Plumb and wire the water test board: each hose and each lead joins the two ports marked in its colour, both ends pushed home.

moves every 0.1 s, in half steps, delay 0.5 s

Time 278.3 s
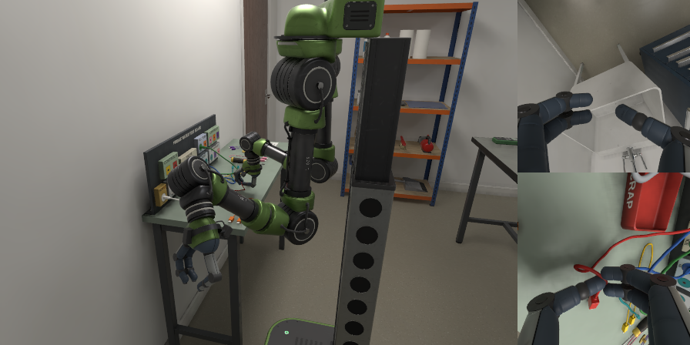C521 R481659617454583531422446531000t500494630i512505631m488506631e564616559 L467620396484596475569493428027t500522629i512479631m488479630e527616456

R510498499466572520500
R508498500463574517500
R508498500460574514500
R507500502459574510500
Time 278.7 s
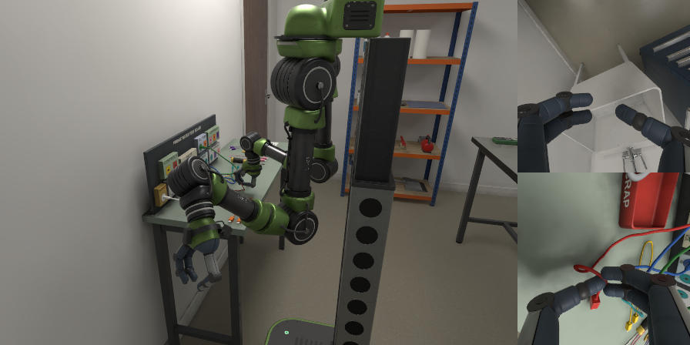C521 R481659617454583533427444539000t500494630i512505631m488506631e564616558 L467620396484596475569493428027t500522629i512479631m488479630e527616456

R507500504458574506500
R508500506457572502500
R508498506456572499500
R509498508456572492500
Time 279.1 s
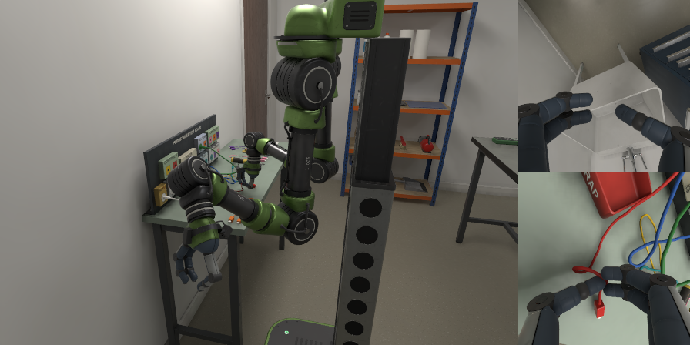C521 R482659617461585534462451579000t500494630i512505631m488506631e563616558 L467620396484596475569493428027t500522629i512479631m488479630e527616456

R509500508456570486500
R507502508456568478500
R506506507458568473500
R504508505465570475500
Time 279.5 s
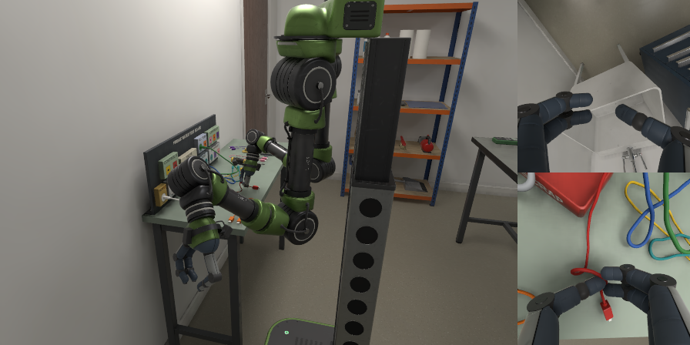C521 R483659618471592528497470595000t500494630i512505631m488506631e561616559 L467620396484596475569493428027t500522629i512479631m488479630e527616456

R504510505476574482500
R505510503487580491500
R506510500495582497500
R506510498498584501500
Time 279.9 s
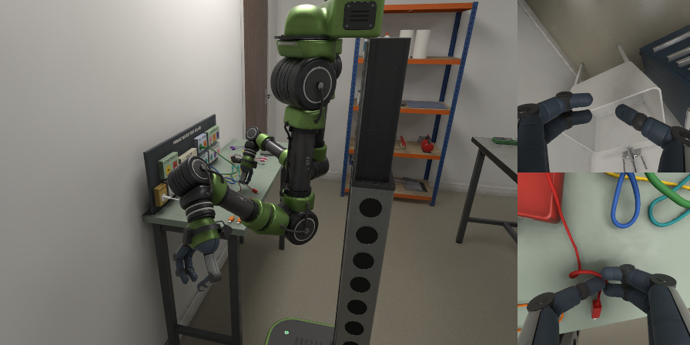C521 R485660619489599511536494593000t500494630i512505631m488506631e556616565 L467620396484596475569493428027t500522629i512479631m488479630e527616456

R504510499500584500500
R502512499500586500500
R500514500500586500500
R502514499502584501500
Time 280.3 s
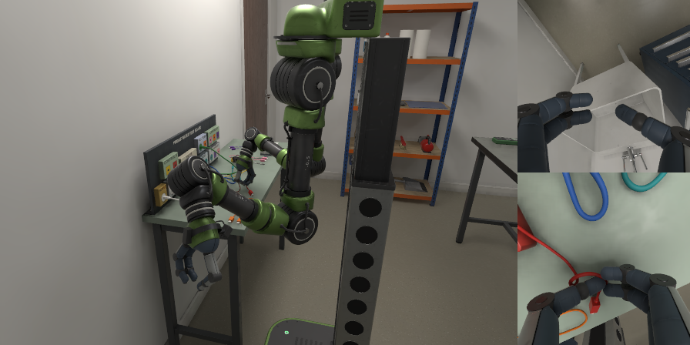C521 R485662619501600499573500568000t500494630i512505631m488506631e553616568 L467620396484596475569493428027t500522629i512479631m488479630e527616456

R502514499502580501500
R502514499502574501500
R502514499501564502500
R500508500501542502500
